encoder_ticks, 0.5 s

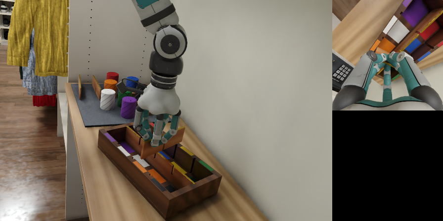R joints 18 41 104 1 36 -25, 563 -159 126, -1 1 -100, 99 12 -1, 6, tips 0 -11 145, 7 -3 143, 7 7 144, -8 9 145, -13 -1 145. Torso joints 824. Base. Camera 358 -755 503, 32 85 -42, 95 -28 16
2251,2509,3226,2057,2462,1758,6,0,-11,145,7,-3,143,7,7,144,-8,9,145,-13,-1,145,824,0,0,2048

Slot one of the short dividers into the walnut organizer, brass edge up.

2293,2554,3148,2052,2494,1793,0,0,1,137,-7,2,133,-4,-6,133,4,-5,133,5,1,134,824,0,0,2048
